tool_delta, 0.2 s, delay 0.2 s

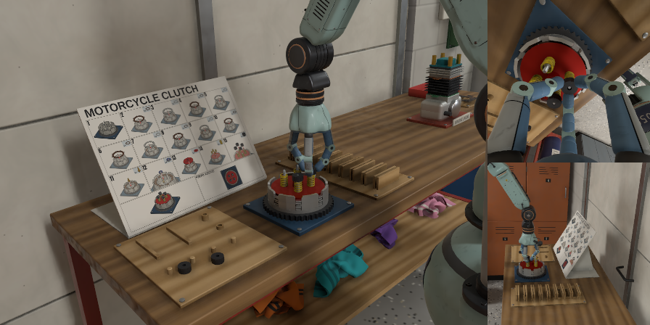R 127 391 938, 0 100 0, 74 0 -67, 19, tips 0 -17 145, 16 8 146, -16 8 145. Base. Camera 1334, -2 37 93, 100 6 0

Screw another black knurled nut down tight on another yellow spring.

R500500493500500435502t500499500i501500500m499501500
